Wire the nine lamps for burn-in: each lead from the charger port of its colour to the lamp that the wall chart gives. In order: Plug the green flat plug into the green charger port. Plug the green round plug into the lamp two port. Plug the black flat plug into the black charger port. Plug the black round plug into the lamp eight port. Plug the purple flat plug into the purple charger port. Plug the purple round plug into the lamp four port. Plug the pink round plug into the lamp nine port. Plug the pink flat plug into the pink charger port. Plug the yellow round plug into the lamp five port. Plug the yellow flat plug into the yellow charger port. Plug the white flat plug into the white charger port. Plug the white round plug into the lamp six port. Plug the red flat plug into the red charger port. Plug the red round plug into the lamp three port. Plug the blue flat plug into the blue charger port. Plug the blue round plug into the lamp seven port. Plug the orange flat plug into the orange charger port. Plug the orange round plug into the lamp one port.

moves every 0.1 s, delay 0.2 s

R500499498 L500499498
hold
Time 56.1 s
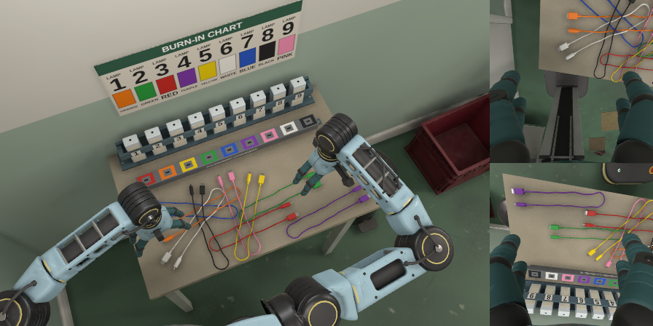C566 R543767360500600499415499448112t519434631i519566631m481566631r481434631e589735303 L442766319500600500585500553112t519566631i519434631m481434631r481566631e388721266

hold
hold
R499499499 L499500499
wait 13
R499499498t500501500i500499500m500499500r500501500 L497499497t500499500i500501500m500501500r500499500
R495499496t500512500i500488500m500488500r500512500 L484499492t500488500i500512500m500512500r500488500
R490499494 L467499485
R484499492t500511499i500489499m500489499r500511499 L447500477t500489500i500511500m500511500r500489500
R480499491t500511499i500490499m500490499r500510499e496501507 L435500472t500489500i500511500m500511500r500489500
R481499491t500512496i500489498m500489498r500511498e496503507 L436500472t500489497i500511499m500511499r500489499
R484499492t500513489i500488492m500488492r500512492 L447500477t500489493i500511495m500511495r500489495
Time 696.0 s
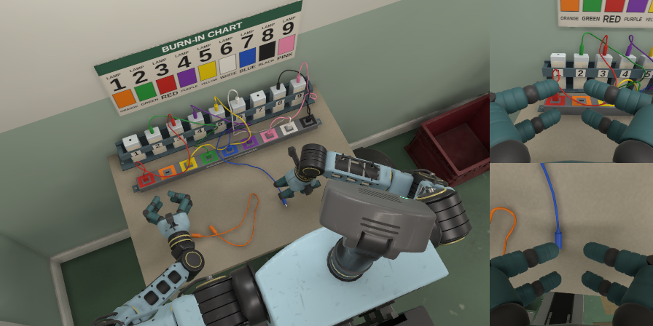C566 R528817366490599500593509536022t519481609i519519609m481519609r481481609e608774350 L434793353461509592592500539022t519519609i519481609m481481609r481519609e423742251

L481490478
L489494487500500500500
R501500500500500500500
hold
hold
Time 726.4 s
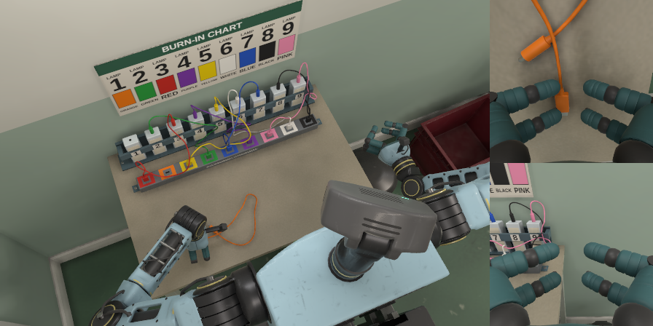C566 R589788408462509592593500538022t519481609i519520609m481519609r481481609e655723344 L458829329500600500522500402021t519519609i519481609m481481610r481518609e426753263

L499512505
L499510503
L500508501501499500500
L500506500
hold
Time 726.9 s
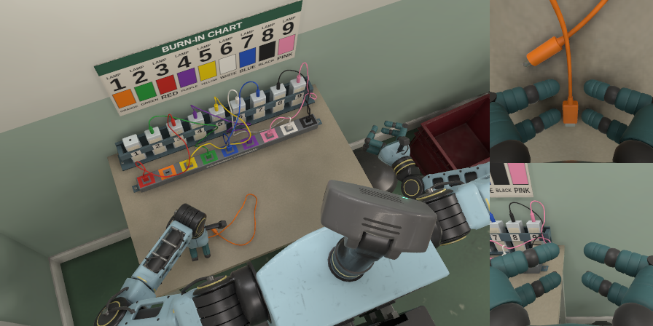C566 R589788408462509592593500538022t519481609i519520609m481519609r481481609e655723344 L458834332500600500525500403022t519519609i519481609m481481610r481519609e428756265

L500504499
hold
L500504499
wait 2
Lt500495500i500505500m500505500r500496500
hold
Lr500496501
Lt500496501i500504501m500504501r500496501
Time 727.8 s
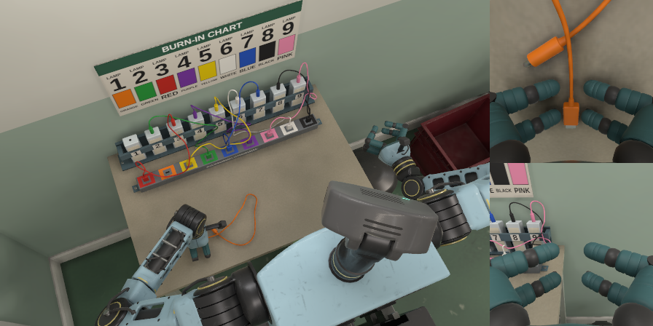C566 R590788408462509592593500538022t519481609i519520609m481519609r481481609e655723344 L458834332500600500525500403020t519518609i519482609m481482609r481518608e428757265

Lt500496501i500504501m500499501r500501501
Lt500496501i500504501
Lt500496501i500505501
Lt500496501i500504501
Lt500496501i500504501
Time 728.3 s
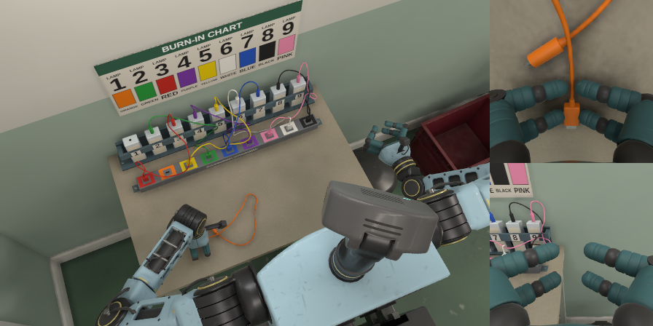C566 R590788408462509592593500538022t519481609i519520609m481519609r481481609e655723344 L458834332500600500525501403005t519510608i519489608m481485608r481516608e428757265

Lt500496501i500504501
Lt500495501i500505501
Lt500499500i500501499m500501500r500499500
Lt500497497i500505496m500506497r500494497
Lt500495495i500509493m500510494r500490494
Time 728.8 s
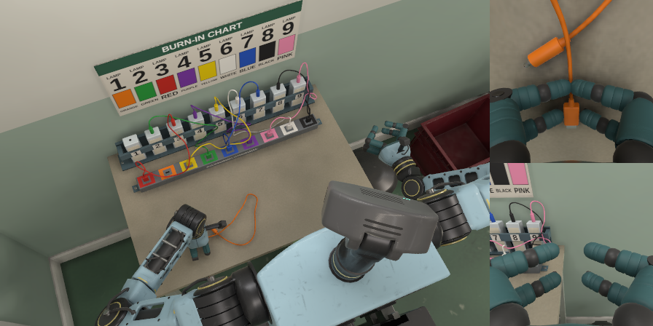C566 R590788408462509592593500538022t519481609i519520609m481519609r481481609e655723344 L458834332500600501525501403000t519506610i519493610m481484609r481517609e428757265

L499501498t500494495i500510493m500510494r500490494
L499497498t500494496r500491495e497496502
L500490498
L500483499
L500482499
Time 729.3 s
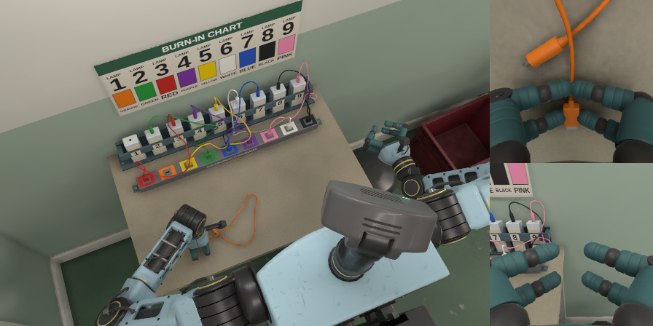C566 R589788408462509592593500538022t519481609i519520609m481519609r481481609e655723344 L458834332500600500525500403000t519506608i519494608m481486608r481514608e428757265

L500487499
hold
hold
hold
hold
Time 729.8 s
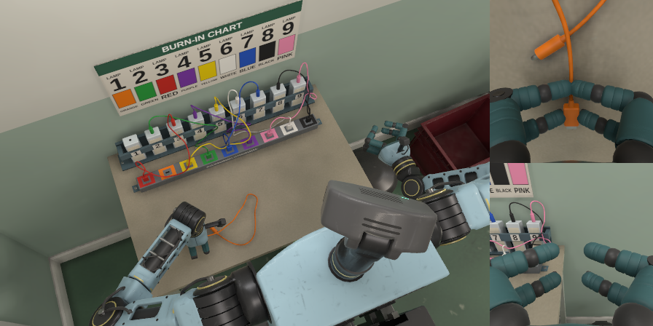C566 R589788408462509592593500538022t519481609i519520609m481519609r481481609e655723344 L458829332500600500525500403000t519505608i519494608m481486608r481514608e426754265

L500492500t500491493i500514489m500514490r500486490
L500482501500499498500t500487488i500520480m500520482r500480482
L497470506504495491500t500486487i500520479m500521481r500479481
L495461512509489483500
L491459520514483475500
L489461526519480470500
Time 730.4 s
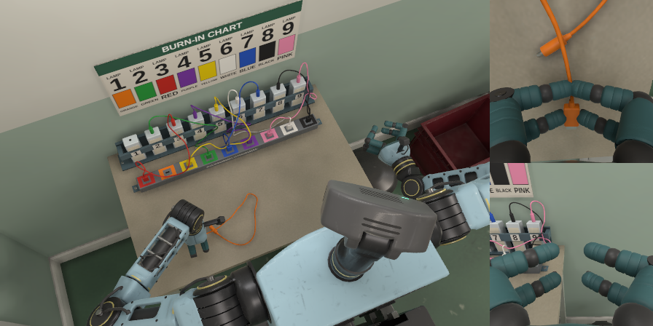C566 R589788408462509592593500538022t519481609i519520609m481519609r481481609e655723344 L458824332503600501527500404000t519505608i519495608m481487608r481514608e425752264

L487467533522477468500
L485471537525474468500
L484476540527472470500
L483480542529470473500
L482484544529468476500
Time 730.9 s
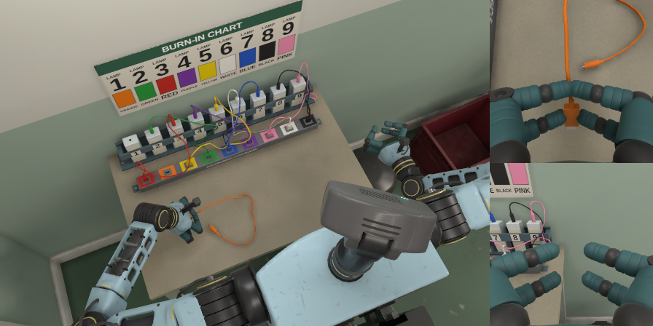C566 R589788408462509592593500538022t519481609i519520609m481519609r481481609e655723344 L455809344536588530553507416000t519504607i519495608m481487607r481514608e421739255

L481487545529465479500
L481490545529463481500
L481493544529461484500
L481496543528459487500
L481499541527458490500e540562508
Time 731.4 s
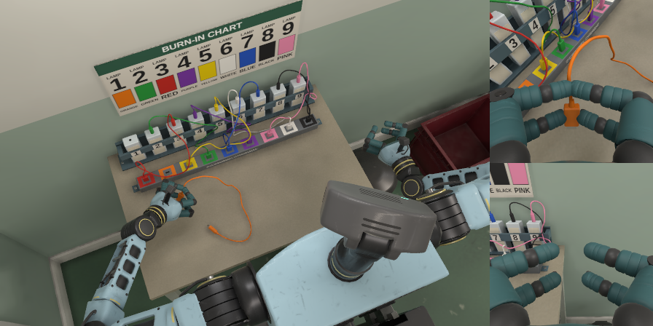C566 R589788408462509592593500538022t519481609i519520609m481519609r481481609e655723344 L449802363537553576587510451000t519504607i519495607m481487607r481514608e423742251

L479502540527457493500e553569515
L477506536525457496500e564571523
L475511530521461498500e561559531
L476514522517467499500e549542534
L479514514511478500500
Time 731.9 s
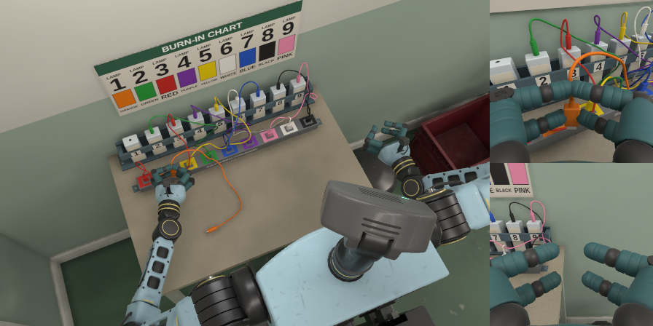C566 R589788408462509592593500538022t519481609i519520609m481519609r481481609e655723344 L439800381491516598600504508000t519504607i519495607m481487607r481513608e439767255

L484512507
L490508503
L494504500
hold
hold
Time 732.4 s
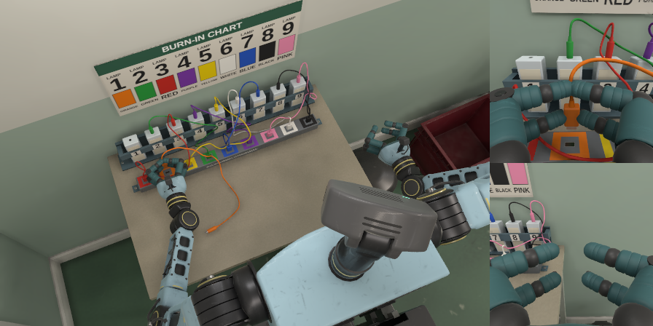C566 R589788408462509592593500538022t519481609i519520609m481519609r481481609e655723344 L430805388463501593593500537000t519504607i519495607m481487607r481514608e451777265

hold
hold
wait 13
L501506499499500500500
L501512499499499500500
L501518499
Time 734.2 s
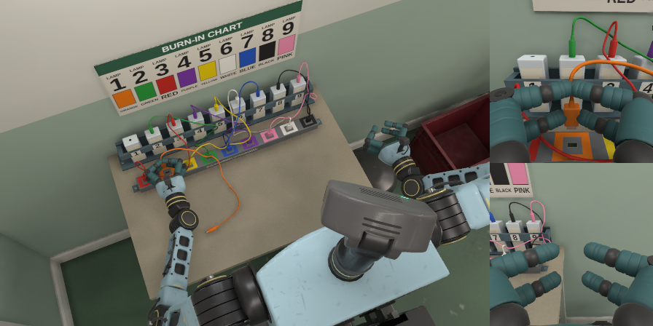C566 R589788408462509592593500538022t519481609i519520609m481519609r481481609e655723344 L429805388462502593593500538000t519504607i519495607m481487607r481514608e451777265

L501520499499499500500
L501517499
L500512499499500500500
L500507499
L500505499
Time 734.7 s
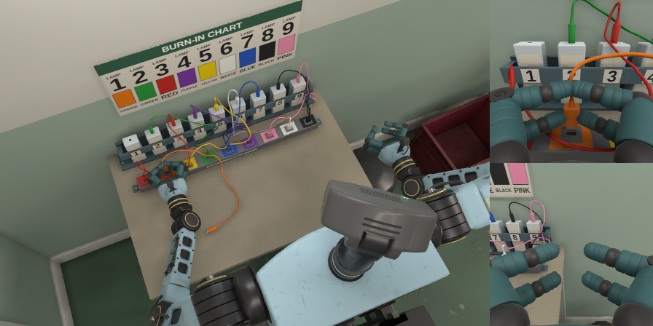C566 R589788408462509592593500538022t519481609i519520609m481519609r481481609e655723344 L430812388461503592592501539000t519504607i519495607m481487607r481514608e452778268

hold
L499502500
L499503500
L499504500
L500503499
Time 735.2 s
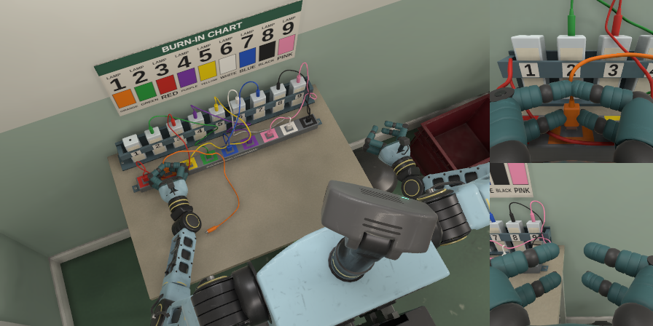C566 R590788408462509592593500538022t519481609i519520609m481519609r481481609e655723344 L430814388461503592592501539000t519504607i519495607m481487607r481514608e452778269

hold
hold
hold
L500505499
L500508499
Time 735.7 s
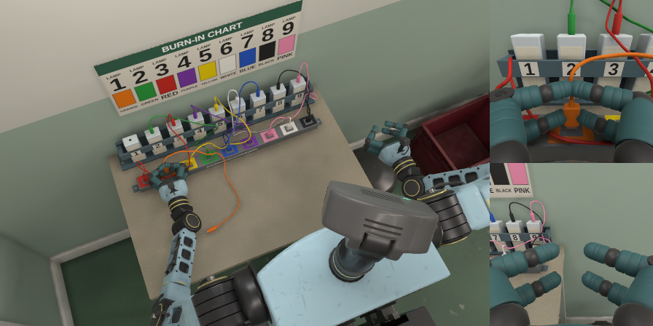C566 R590788408462509592593500538022t519481609i519520609m481519609r481481609e655723344 L430814388461503592592501539000t519504607i519495607m481487607r481513608e452778269

L500510499
L500510500
hold
hold
hold
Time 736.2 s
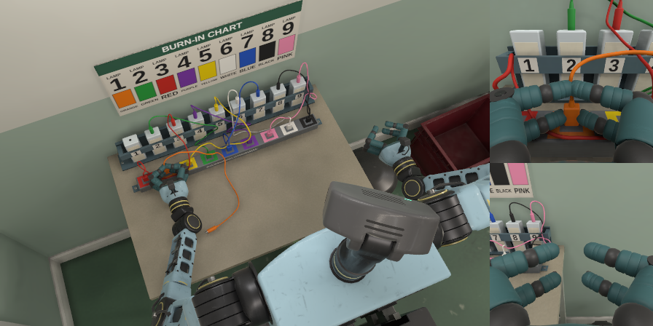C566 R590788408462509592593500538022t519481609i519520609m481519609r481481609e655723344 L430816388461503592592501539000t519504607i519495607m481487607r481513608e452778270

L500503499t500487488i500519480
L500501498t500493492i500513487m500516487r500484487
L500501497t500505498i500499497m500504496r500495496
L501501496t500513501i500487501m500495501r500504501
L503500492t500514502i500485502m500493501r500506501
L504499488500501500500t500511503i500486503m500494502
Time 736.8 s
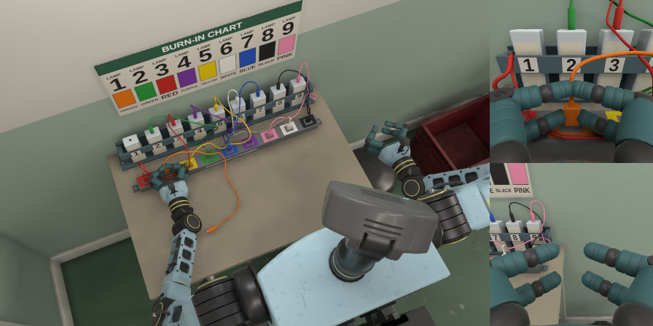C566 R590788408462509592593500538022t519481609i519520609m481519609r481481609e655723344 L430816388461504592592501539000t519506607i519495607m481487608r481514608e452778269

L505493481497505498500t500504501i500494501r500504501
L505489475492512496500m500499501
L506487465485522493500r500500501e462466455
L508486459480529492500r500499500e448449455
L509489459478531492500e449443464
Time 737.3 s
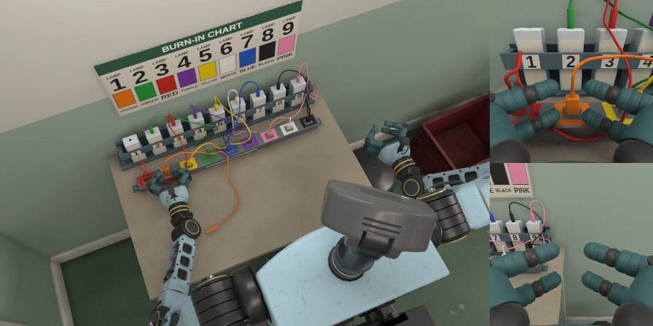C566 R589788408462509592593500538022t519481609i519520609m481519609r481481609e655723344 L431815383466508594594500534023t519520609i519480609m481480610r481520609e450776262

L510492466479528494500e476465469
L507495473483522496500e495484477
L506496479486518498500e501492483
L504496482488515499500e495489491
L504497484489514500500e490485496
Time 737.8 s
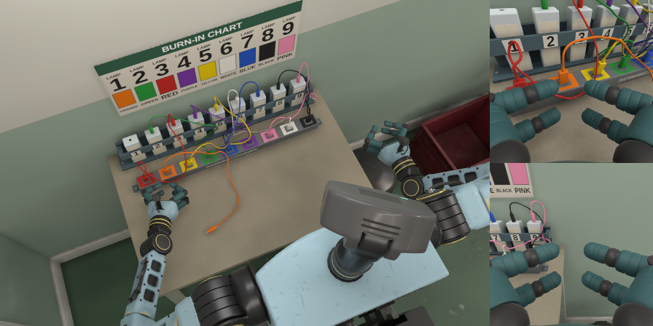C566 R589788408462509592593500538022t519481609i519520609m481519609r481481609e655723344 L435812368503536593600495498023t519519609i519480609m481481610r481519609e437761247

L503499485490512501500e488484499
L503500487490512501500e487484501
L504500487491511501500
L504499488491511501500
L504499487490511502500
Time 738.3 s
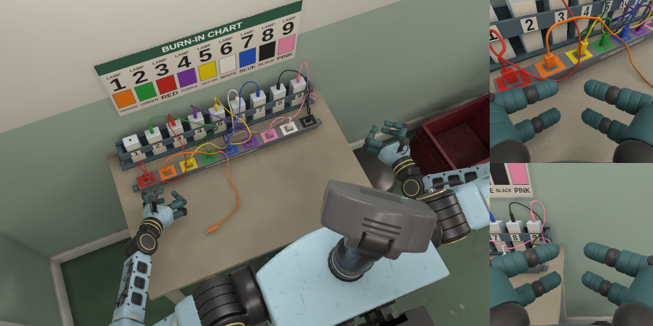C566 R589788408462509592593500538022t519481609i519520609m481519609r481481609e655723344 L437811361520550584598494480023t519519609i519480609m481481610r481519609e433755244

L505500487489512502500
L507500486488514503500
L508501484487516505500
L512501481484519507500
L517502478481522510500
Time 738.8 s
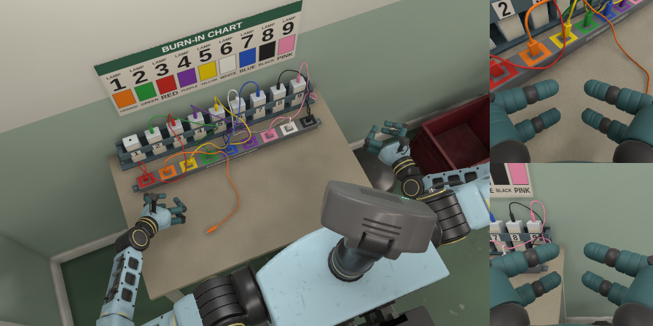C566 R589788408462509592593500538022t519481609i519520609m481519609r481481609e655723344 L439812356532562572594492466023t519519609i519480609m481481610r481519609e428749246

L524502476477526515500
L529504475475528519500
L532505477476527522500
L534506480478525524500
L534507485481522525500
